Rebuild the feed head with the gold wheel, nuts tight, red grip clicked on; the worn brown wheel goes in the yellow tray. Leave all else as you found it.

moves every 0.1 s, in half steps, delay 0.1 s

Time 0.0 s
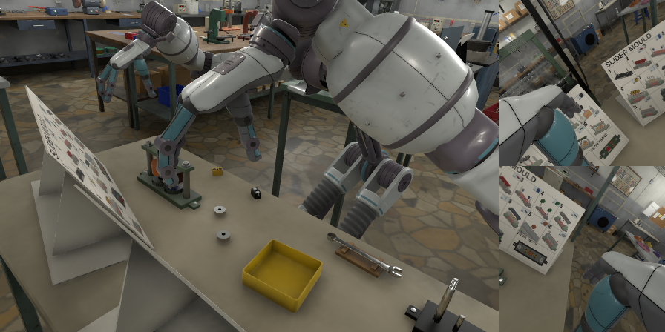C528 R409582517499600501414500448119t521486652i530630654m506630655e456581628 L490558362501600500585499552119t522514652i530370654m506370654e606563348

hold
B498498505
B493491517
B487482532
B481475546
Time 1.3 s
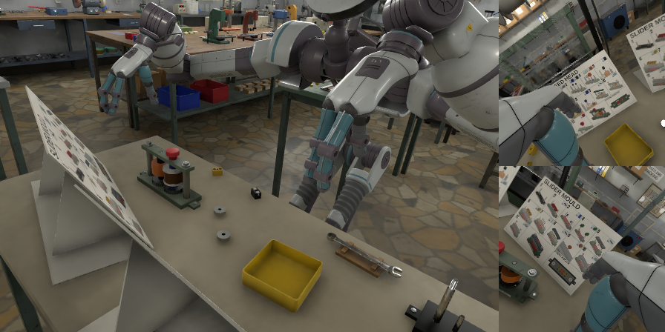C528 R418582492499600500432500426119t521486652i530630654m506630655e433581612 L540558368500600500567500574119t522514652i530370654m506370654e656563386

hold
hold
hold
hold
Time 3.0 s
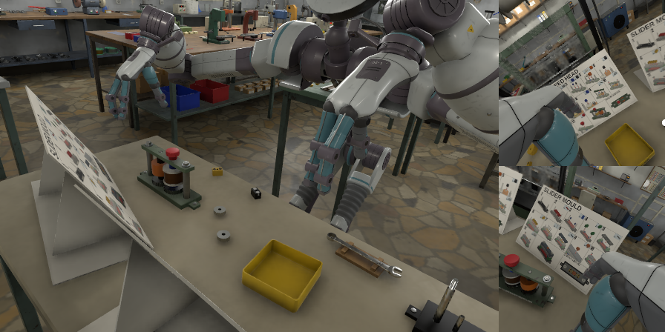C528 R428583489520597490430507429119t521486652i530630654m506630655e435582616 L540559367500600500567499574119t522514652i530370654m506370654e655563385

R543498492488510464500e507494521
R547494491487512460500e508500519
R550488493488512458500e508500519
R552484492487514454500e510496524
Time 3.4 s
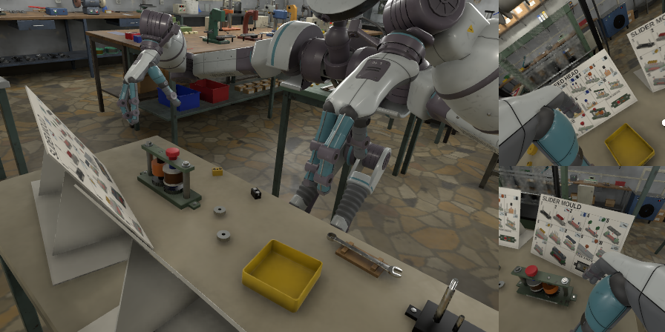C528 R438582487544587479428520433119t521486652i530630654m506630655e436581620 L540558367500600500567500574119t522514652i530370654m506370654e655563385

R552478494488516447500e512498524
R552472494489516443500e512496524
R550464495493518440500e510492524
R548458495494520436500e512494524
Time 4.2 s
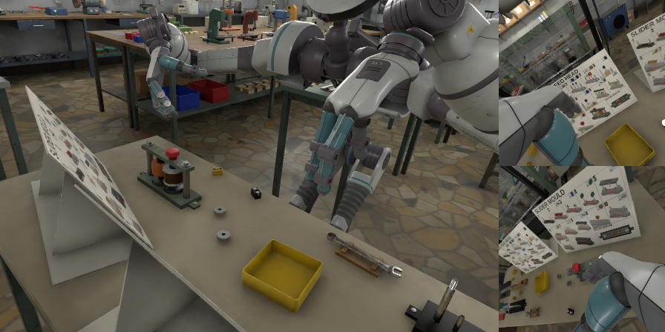C528 R461563483585523452452570447119t521486652i530630654m506630654e440579630 L540559367500600500567499574119t522514652i530370654m506370654e655563385

R516434500506522419500e514486527
R508430498510522416500e512482526
R500432498513520413500e511486522
R489434498515518411500e511484522
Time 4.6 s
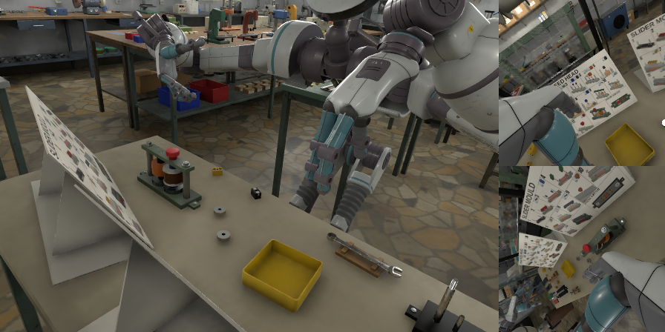C528 R464546482575476438493590457119t521486652i530630654m506630654e443575635 L540558367500600500567500574119t522514652i530370654m506370654e655563385

R479438499518516410500e509482521
R471442498520516407500e511484520
R465446498522514407500e510482518
R460454497523512404500e510478518
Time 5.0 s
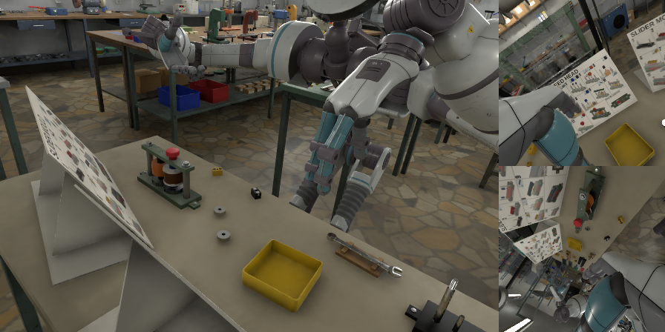C528 R459533481544448427541584465119t521486652i530630654m506630654e445572639 L540559367500600500567499574119t522514652i530370654m506370654e655563385

R455464494523510404500e508478517
R451470491523510404500e505478513
R444476490523510404500e505476513
R441480491521512405500e507470515
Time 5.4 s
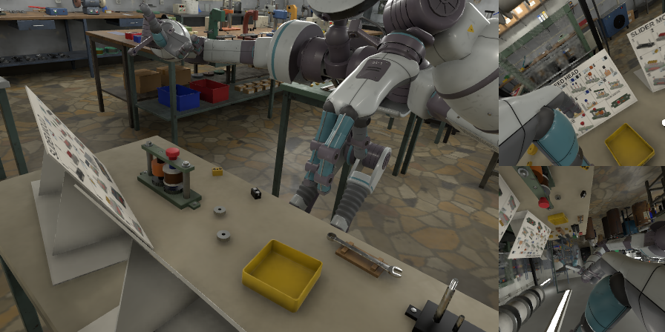C528 R446524479493450414589536472119t521486652i530630654m506630654e447564643 L540559367500600500567499574119t522514652i530370654m506370654e655563385

R436486490522516407500
R434494488523520411500
R433504486522524415500
R436512488523526419500
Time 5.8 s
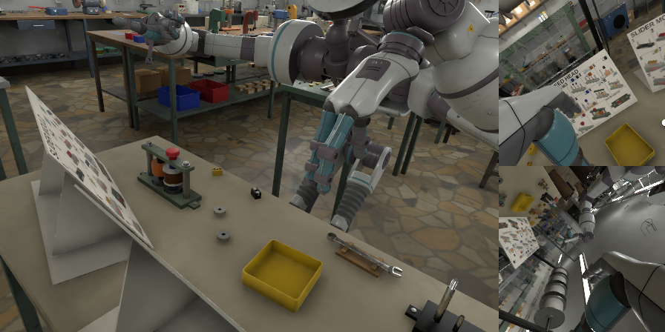C528 R433523477461478411592485463119t521486652i530630654m506630654e447558645 L540558367500600500567499574119t522514652i530370654m506370654e656563386

R443520492522528425500
R452528497523528431500 Le498504498
R463536500523528437500e499460494
R474538504524528441500e499460494
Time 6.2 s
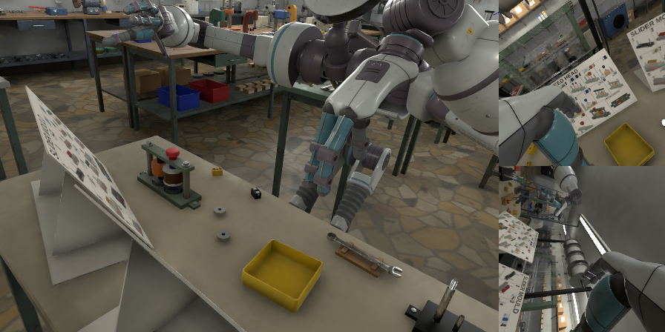C528 R419530475442525422558446439119t521486652i530630654m506630654e448545645 L540558367500600500567500574119t522514652i530370654m506370654e655563385

R483550508524528443500e498464492
R492546510524526445500e498462490
R501548512525524449500e498462490
R509548514526524453500e497462488
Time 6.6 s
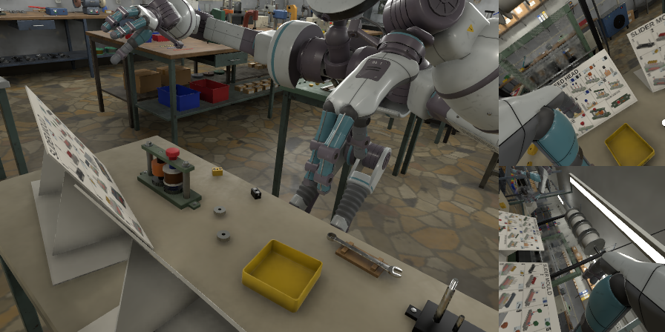C528 R416540477446557438525441423119t521486652i530630654m506630654e447539644 L540558367500600500567499574119t522514652i530370654m506370654e655563385

R516546517525524455500e497462488
R521546520525522457500e497466488
R525542521524520462500e497466486
R528540522523518464500e499468486
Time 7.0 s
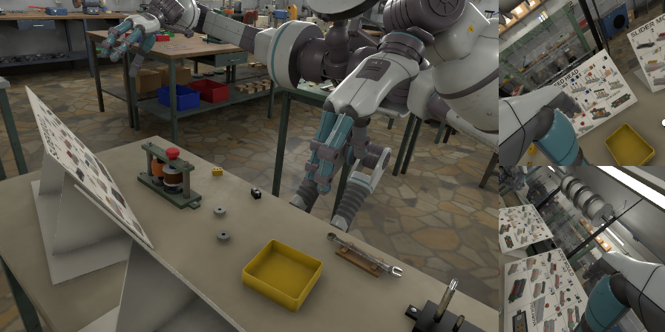C528 R420551482461582459492453412119t521486652i530630654m506630654e447532641 L540558367500600500567500574119t522514652i530370654m506370654e655563385

R530534522523518468500e497470486
R532532522522516472500e496472484
R532528522521516475500e497474486
R530524522519514477500e499474486
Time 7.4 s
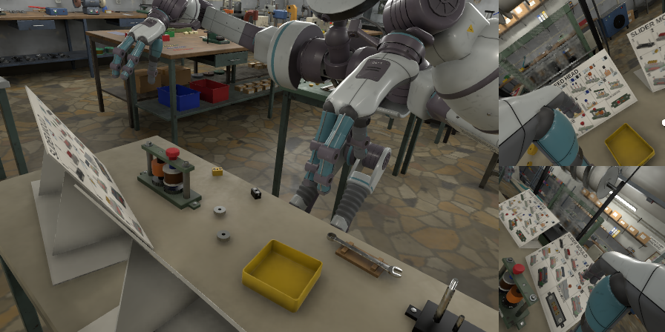C528 R427560487478595478471472409119t521486652i530630654m506630654e446526638 L540558367500600500567499574119t522514652i530370654m506370654e655563385

R527520520518512480500e497482488
R525514519516510482500e497484488
R522514516515508486500e497482488
R519512512512506489500e498486492
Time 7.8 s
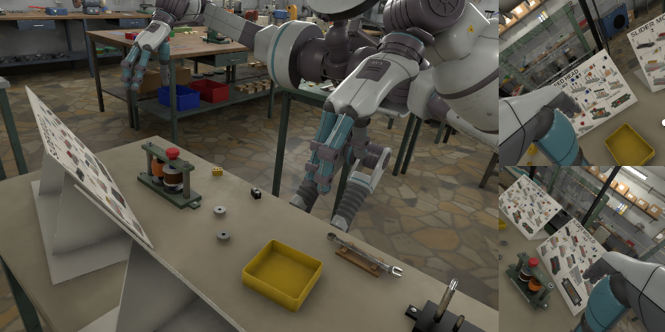C528 R433565492492599492459489409119t521486652i530630654m506630654e446523636 L540558367500600500567499574119t522514652i530370654m506370654e655563385

R517508511510506491500e499488494
R510504510506504492500
R507502505505502495500
R502502502
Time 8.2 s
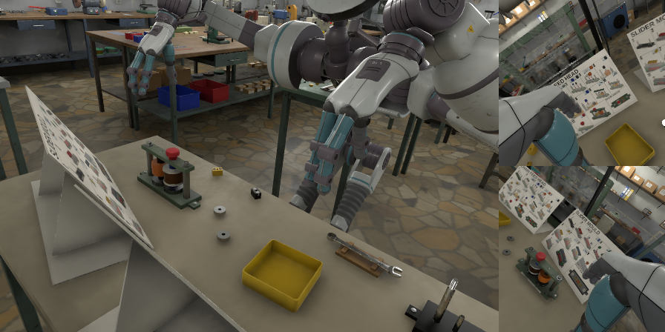C528 R437567495499600499455499411119t521486652i530630654m506630654e445520635 L540559367500600500567499574119t522514652i530370654m506370654e655563385

hold
hold
hold
Li499500500m500502500
Li497500500m500524498
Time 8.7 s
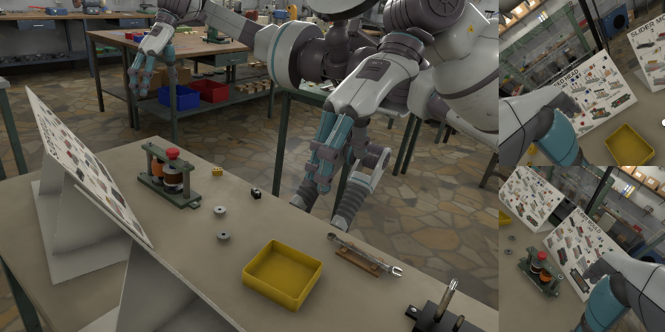C528 R437567496499600500454500411119t521486652i530630654m506630654e445520635 L540558367500600500567499574119t522514652i530370654m506370654e655563385

Li495500500m500554482
Li493500499m502566454
Lm503547449
Lm502520464
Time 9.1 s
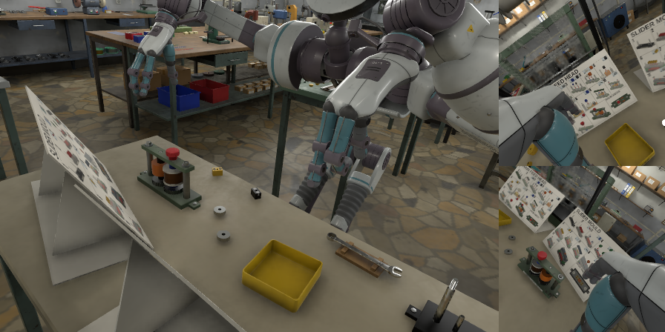C528 R437567496499600500454500411119t521486652i530630654m506630654e445520635 L540558367500600500567499574089t522514652i523373654m507435622e655563385

hold
Lm500502492
Li500501500m500501494
R501500494t500503501i500497501m500496500 L498500502500502500500t500497501i500504501
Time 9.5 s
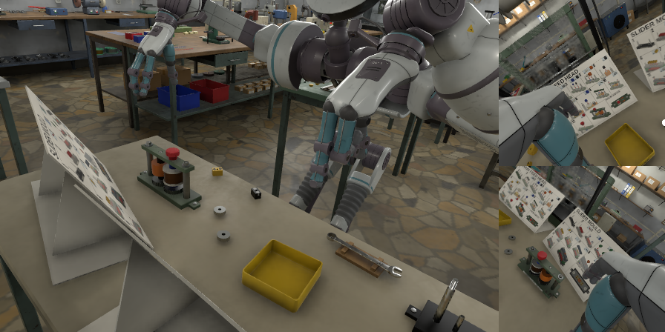C528 R437567496499600500454500411119t521486652i530630654m506630654e445520635 L540558367500600500567499574083t522514652i522375654m508446596e655563385

R502504483t500507501i500493501m500493500 L495502507500506500500t500493501i500506500
R507508459500498500500t500510501i500490501m500490500 L491506514500516500500t500490501i499506499
R512514436500496500500t500511500i500490500m500489500 L484512522500524500500t499489501i499507499
R515518414500494500500t500510500i500491500m500489500 L480514527500530500500t500490500i500508499
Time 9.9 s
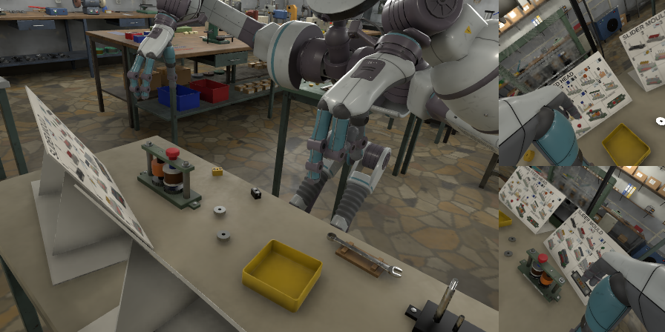C528 R439568490499600500456500410105t522495653i530620655m506622654e445515631 L538559369501600500573500568069t522505653i522385655m508446593e655564385

R517522404498494500500t500510500i500490500m500489500 L476516530500536500500t500490500i500509500
R518524399498494500500t500510500i500490500m500489500 L475516534500538502500t500490500i500510496
R518524399498494500500t500511500i500490500m500489500e485448389 L473516537502538502500t500491499i501510490
R525528402498494500500t500511500i500490500m500489500e487462388 L475516536502538500500t500490493i502510485
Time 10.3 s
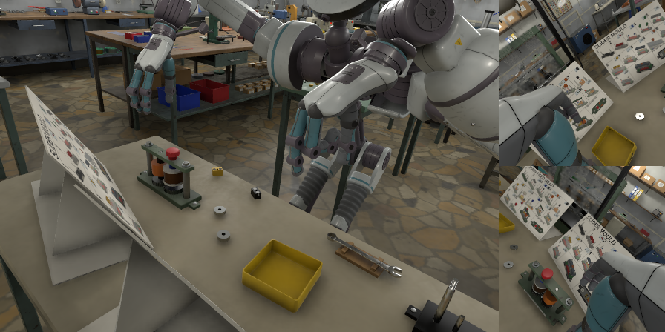C528 R443573469499600501460501408079t522508653i530607655m506607654e442498610 L533562376500600499588500547050t521492653i522398652m508446593e654566385

R534536406496494501500t500511500i500489500m500490500 L473516537500538500500t502490487i503509485
R543540418t500503500i500496500m500495500 L475516536500536502500t502490484i502509491
R548538434498498500500t500502500i500496500m500497500 L475514536502536502500t502494487i502509496
R543532453t500502500 L475516536502538500500t500493492i501509499
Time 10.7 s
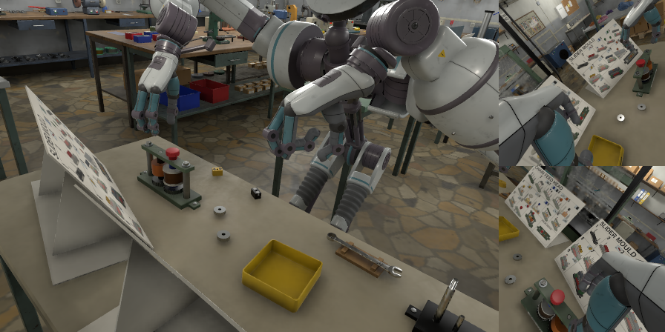C528 R452582449499600501463501407059t522518653i530597655m506597654e441489581 L527566385500600499598500518029t524478637i525412636m508446593e649571384

R528522471t500507499i500494499m500497499 L475516536500538500500t500492497i501510500e479512497
R513514487t499500500i500499500m500499500 L474516539500538502500t500490499i500505500
Rt500502500i500499500m500499500 L474514539502538500500i501505500
Rt500499500i500502500m500501500 L473516537502536500500t500494500
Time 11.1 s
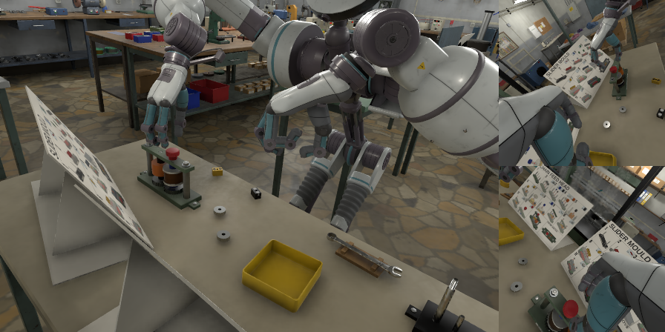C528 R456585445499600500463500407053t521521653i530594655m506595654e441488575 L522569392500600499600500493015t524469634i526420636m508446593e645572384

R500500500 L473514535502536500500t500493500
L475516536500538500500t500501499i500503499
L475516536500538500500t501495496i501509496m500500497
L475516536500536500500t500500499i499500500m500499500
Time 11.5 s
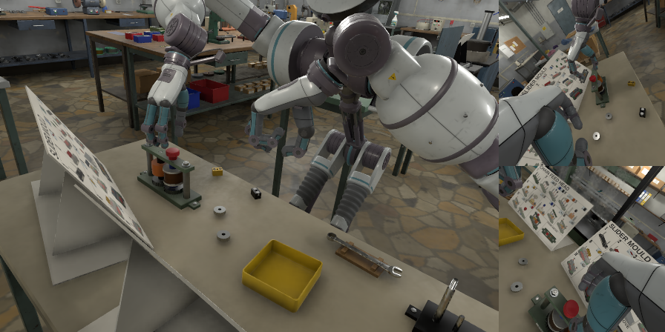C528 R457585445499600500463500407054t521521653i530595654m506596654e441488575 L516573401500600499593500462008t524464633i527426634m508446592e634577383

L475516536502536500500t500498501i500498501
L475514534502536500500t500501501i500498501m500500501
L477514532500534500500t501494498i501506497m500500497
L483510524500526500500t500498500i500499500m500500501
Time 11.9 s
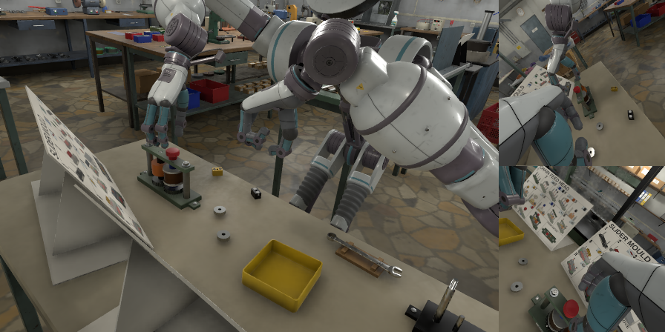C528 R456585445499600500463500407054t521521653i530595654m506596654e441488575 L511576408500600500579500439005t525461632i527426634m508446592e623581383

L489506517500516500500m500500501
L494502510500508500500
L498502502i499498501
hold
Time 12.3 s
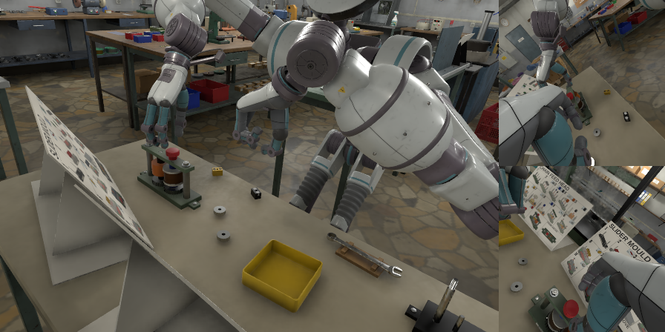C528 R456585445499600500463500407054t521521653i530595654m506596654e441488575 L509577410499600500574500433005t524460633i526423635m508446593e620582383

hold
hold
R500506500t500503500i500497500m500497500e490514502
R500514500t500505500i500495500m500496500e484528502
R500524498m500496500e479536499 Le502494498
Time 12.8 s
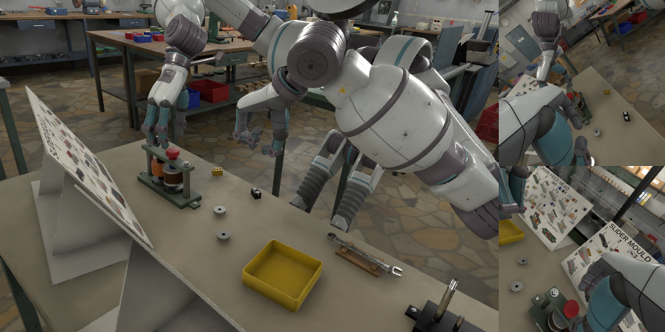C528 R456586445499600500463500407051t522522653i530594654m506594654e440489575 L510577410499600500575500433005t524460633i526423635m508446593e620582383

R502528498t500504500i500496500m500496500e482530494
R503532497t500502500i500498500m500499500e488520491
R503532497t501512498i500492498m500497499
R504526499500498500500t500501500i500499500m500499500
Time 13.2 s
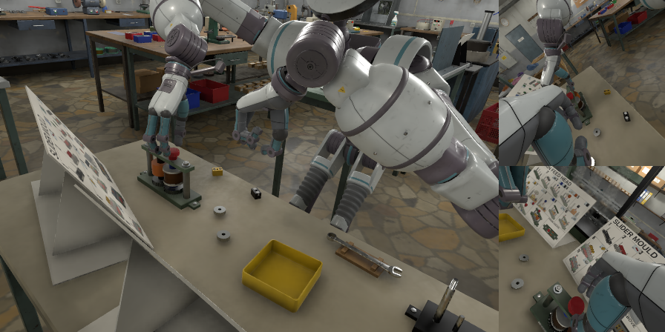C528 R457592444499600500463500407043t522527653i530589654m506590654e437495574 L509577410500600500575500433005t524460633i526423635m508446593e621581383

R502516500t500505500i500496500m500498500
R500510500t499495501i500504501m500500501
hold
hold
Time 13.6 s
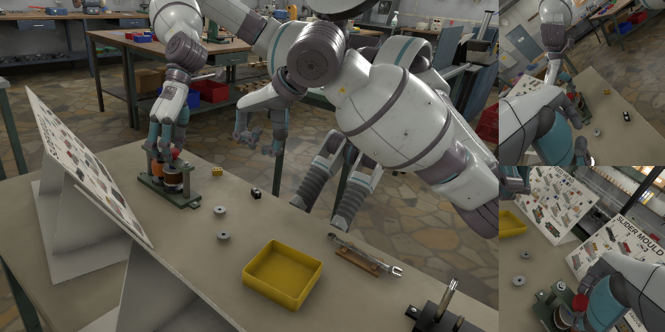C528 R457595444499600500464500407038t522529653i530587654m506589654e436497572 L509577410499600500575500433005t524460633i526423635m508446593e620581383

Rt500499500
Rt500502500i500499500m500498500
Rt500505500i500496500m500495500
hold
Rt500504500i500496500m500495500
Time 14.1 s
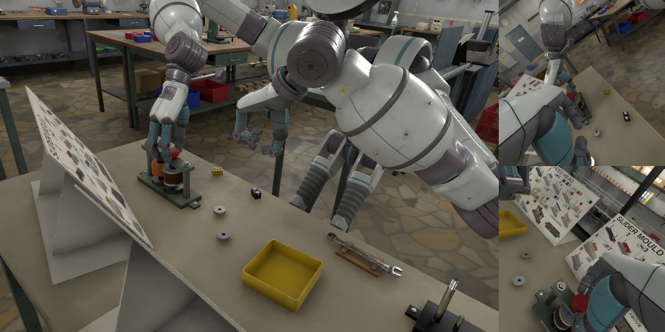C528 R457595444499600500464500407036t521530653i530586654m506586654e436497572 L509577410499600500575500433005t524460633i526423635m508446593e620581383

Rt500499500i500496500m500495500
Ri500496500m500495500
Ri500496500m500495500
Ri500501500m500495500
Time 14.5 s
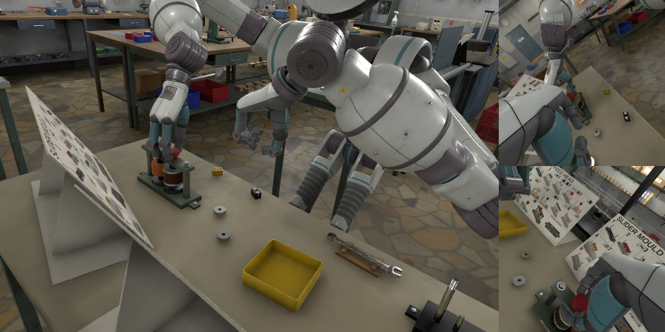C528 R457595444499600500464500407030t521530653i530582655m506579654e436497572 L509577410499600500575500433005t524460633i526423635m508446593e620581383

Ri500501500m500495500
Rm500495500
Rt500505499i500497499m500499499
Rt501513498i500492498m500497498
Rt501515497i500491498m500496498
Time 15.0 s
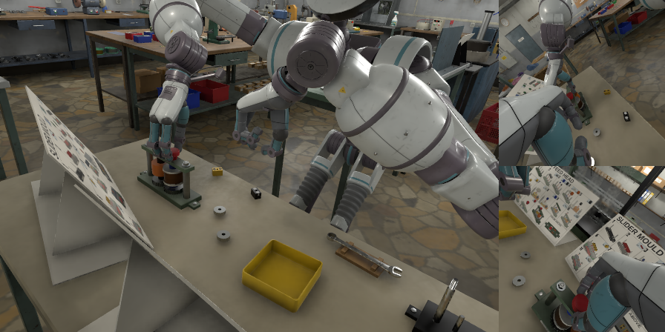C528 R457595444499600500464500407027t521531653i530582654m506576655e436497572 L509577410499600500575500433005t524460633i526423635m508446593e620581383

Rt502517496i500490497m500494497
R500498500t502519495i500488497m500493497
R502492500t502520494i500487496
R502484500t502522494i499485496m501493498
R502476500t502525493i499483495m501492497
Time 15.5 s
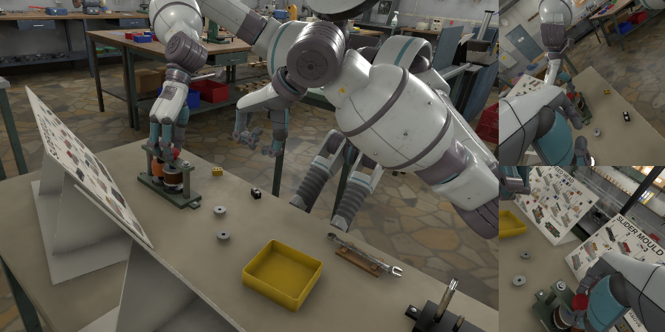C528 R457595444499600500464500407023t521534653i530581654m505574654e436496573 L509577410500600500575500433005t524460633i526423635m508446593e620581383

R502472500t503527492i499481494m501491497
R500466500t502521494i500485495m500493497
R502460508
R508468543
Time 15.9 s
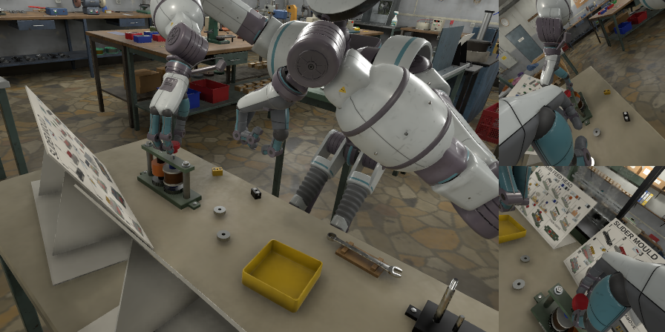C528 R457589444499600500464500407023t522534653i530580654m506574654e437494574 L510577410499600500575500433005t524460633i526423635m508446593e621581383

R517482582i499485496
R520496604e499526605
R521508610t502524493i499483495m501493497e500540609
R521530600t503528492i499481494m501492497e498552599
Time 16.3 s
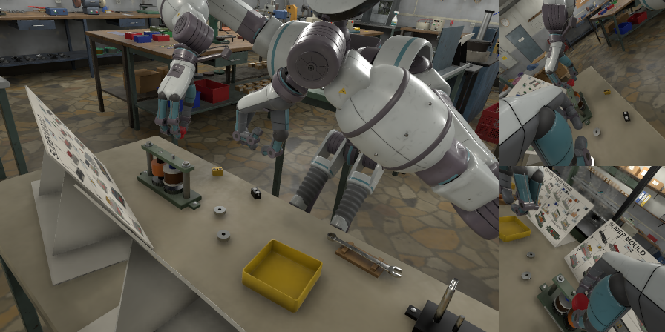C528 R460584458499600499464499407023t521534653i531580654m505574654e438495590 L510577410499600500575500433005t524460633i526423635m508446593e621581383

R519554584t503531489i499479492m501491496
R512582553
R503604524t503527491i499480493 L498500498
R499614504t502520494i499485495m500494497 L489502505500496498500
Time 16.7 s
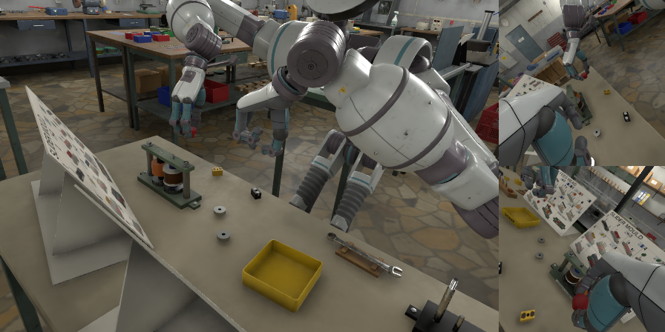C528 R463598477499600499464499407022t521534653i531580654m506574654e435509605 L510577411499600500575500433005t524460633i526423635m508446593e620581383

R500610500t502522494i499484495m501493498e471550463 L476504512502492498500
R500586500t502526492i499482494m501492497 L454504525500482500500
R500558502500500500500t503529490i499480493m501491496 L435504539500474500500
R500536502t503531490i499479493 L421504549500468500500
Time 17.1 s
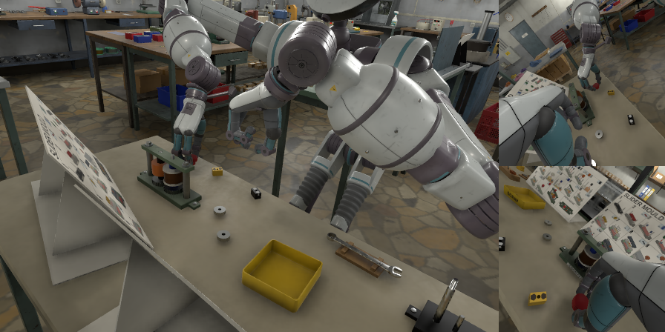C528 R463618477499600500464500407023t521534653i531580654m506574654e431517599 L502578414501600500581500441005t524460633i526423635m508446593e613581383

R500522500t503528491i499481493m500492496 L413506552500464502500
R498510500t502521494i499485495m500494498 L410506553500462502500
R500504500 L410508553500462502500
Rt503525493i499483495m501493498 L410514553498462502500
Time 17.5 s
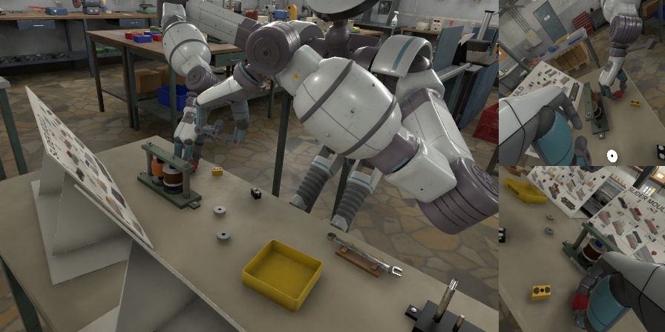C528 R463622477499600500464500407023t521534653i531580654m506574654e430519598 L484579425502600501593499464005t524460633i526423635m508446593e597580385

Rt503528491i499481494m501492497 L411522551498464502500e426496517
Rt503531489i499479493m501491496 L431544540498472502500e448510516
L455560527499482504500e474528514
L478556513501490504500
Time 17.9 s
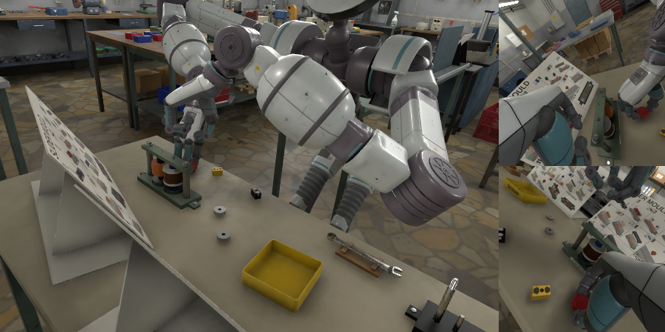C528 R463622477499600500464500407022t521534653i531580654m506574654e430519598 L468586434502600501599498486005t524460633i526423635m508446593e585582388

L495538503
L500518500
L500508500
hold
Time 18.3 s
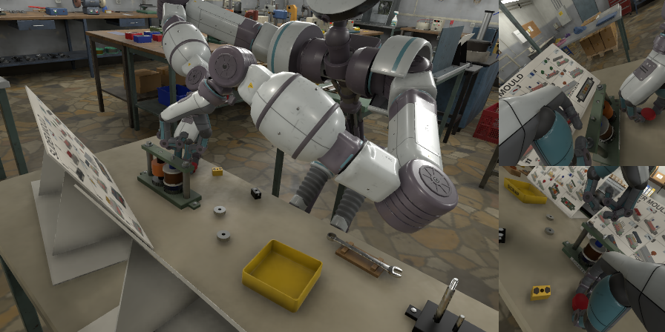C528 R464622477499600500464500407022t521534653i531580654m506574654e430519598 L466593435500600501599500489005t524460633i526423635m508446593e586585389

hold
Rt503523493i498484495m500493497
Rt501508498i499494498m500498499
Rt500499500i501500500m500501500
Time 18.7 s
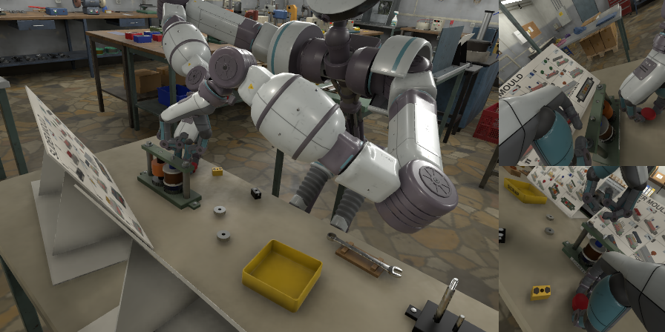C528 R464622477499600500464499407023t522533653i530580654m506574654e430519598 L466593435500600501599500489005t524460633i526423635m508446593e586585389

Ri501501500
Rm500501500
Rt500500499i500501500m500501500
Rt500498500i500503500m500503500
Rt500494500i499507500m500510500
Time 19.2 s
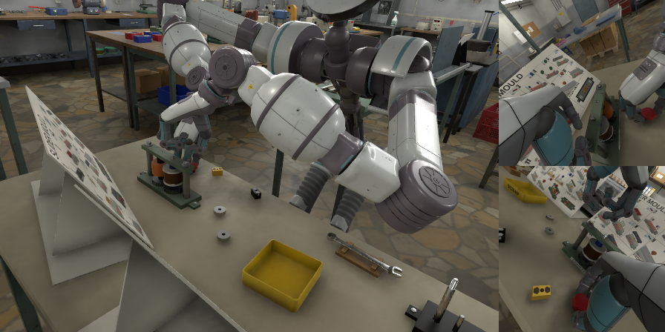C528 R464622477499600500464500407027t521531652i531583654m506576654e430519598 L466593435500600501599500489005t524460633i526423635m508446593e586585389

Rt500491501i499511500m501514500
Rt500491500i499510500m500515500
Rt500496500i500505500
Ri499500500
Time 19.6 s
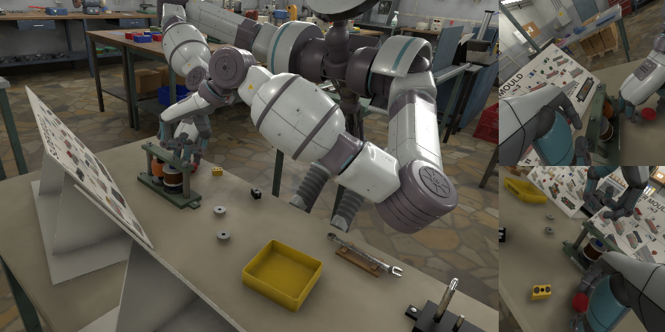C528 R464622477499600500464500407050t521522653i530594655m506591654e430519598 L466593435500600501599500489005t524460633i526423635m508446593e586585389

R500498500i500499500m500501500
R500490500 L500500500500504500500
R500480500 L500500500500510500500
R500466500 L500500500500520500500
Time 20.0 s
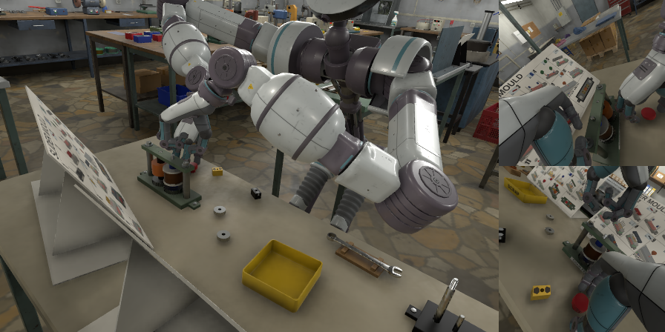C528 R463622477499600500464500407051t521522653i530593655m506594654e430519598 L466593435500600501599500488005t524460633i526423635m508446593e586585389

R498454502 L500500500500528500500
R492442510 L500500500500534500500
R482436520 L500502502500536500500
R464436539 L500502502500538498500
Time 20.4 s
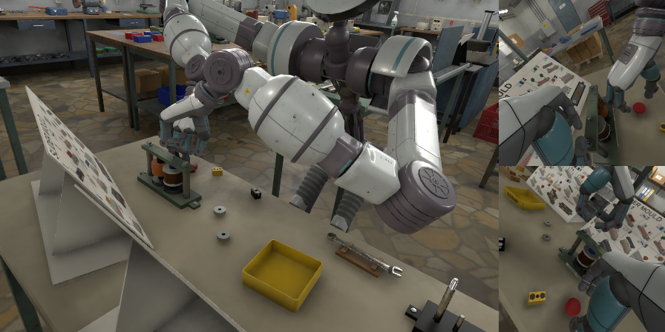C528 R462611478499600500464500407051t521522653i530593655m506594654e434513607 L466593435500600501594500466005t524460633i526423635m508446593e585586389

R449440555e530536606 L500502502500538498500
R440442563500502500500 L498500502500538500500
R441442565 L498502500500538500500
R442442562 L500502500500538498500
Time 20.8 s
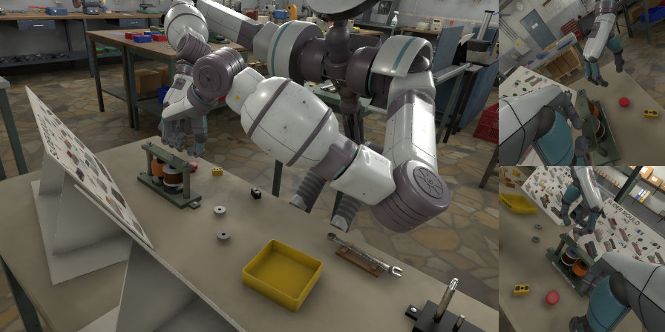C528 R451597490499600500463499407051t521522653i530593655m506594654e441525630 L466593436500600500580500441005t524460633i526423635m508446593e582586391

R442442560 L500500498500538498500
R438446561 L498500500500538498500
R433452565 L498502500500536498500
R427462566 L500502500500536500500
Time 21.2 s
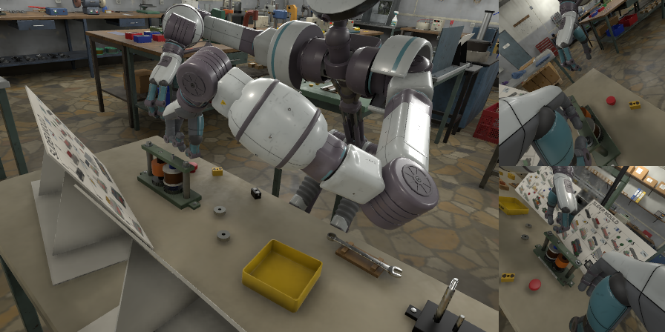C528 R439585503499600499463499407051t521522653i530593655m506594654e447547644 L466593435500600500561499420005t524460633i526423635m508446593e576586393

R422472565 L500502500500538500500e473488508
R420482565 L500502500500538498500
R417486566e517564512 L498502500500538498500
R415490567e517550512 L498502500500538498500
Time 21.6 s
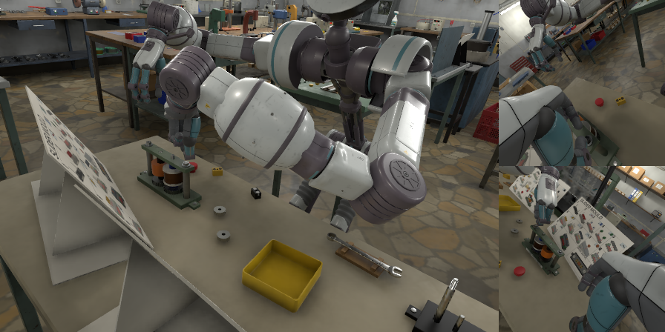C528 R423579517499600499463499407051t521522653i530593655m506594654e451565648 L466594436500600500536500407005t524460633i526423635m508446593e570584395

R417490566 L500500500500538498500
R424490560 L500500502500538498500
R432492552 L500504502500538498500e473474506
R451494538502500502500 L500502502498538498500e479452499
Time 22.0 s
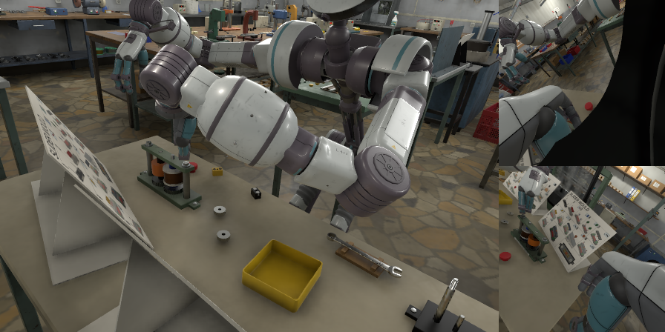C528 R408577529499600500463499407051t521522653i530593655m506594654e453572650 L466594436500600500512500401005t524460633i526423635m508446593e565582397

R470494523 L500500498498536498500e484434493
R486496511 L500500500500536500500e485432495
L502502500500538500500e483434498
L500500500500538500500e480434502
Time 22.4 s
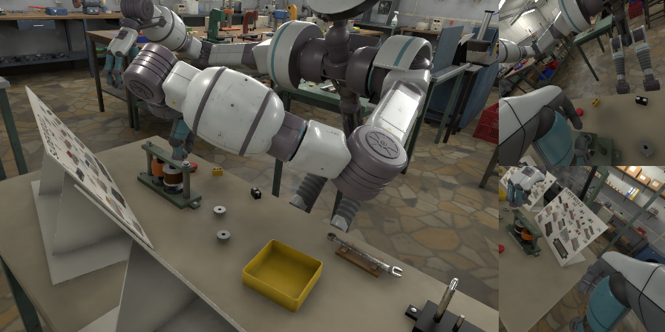C528 R400576535499600500463500407051t521522653i530593655m506594654e454573650 L466594436500600500484500401005t524460633i526423635m508446593e561571396

L500500502500538498500e475436508
L498500502500538498500e478436511
L500502502500538500500e478436511
L500500500500536500500e476434514
